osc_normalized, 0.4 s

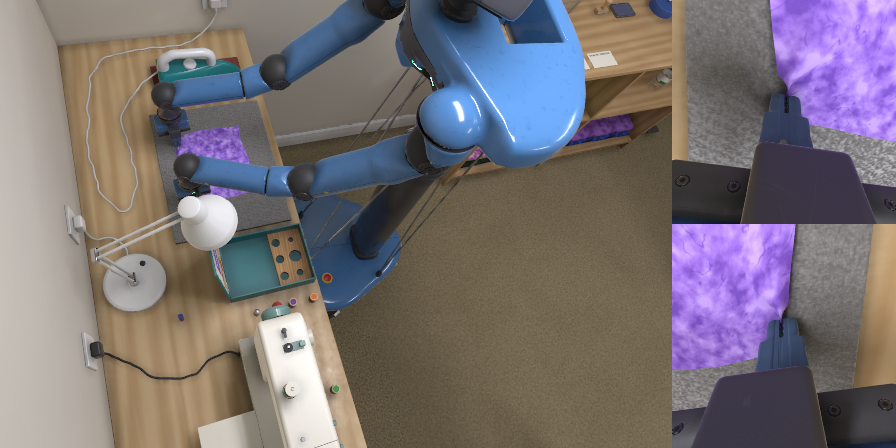R 628 -198 926, -3 4 -100, 99 17 -2, 2. L 591 11 926, -2 -6 -100, -99 -17 3, 2. Base. Camera 562 700 2375, -24 -35 -91, -96 20 19

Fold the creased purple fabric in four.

[-0.003, 0.001, 0.008, -0.003, 0.002, 0.001, 0.94, -0.003, -0.001, 0.011, 0.000, 0.000, 0.000, 0.94, 0.000, 0.000, 0.000]
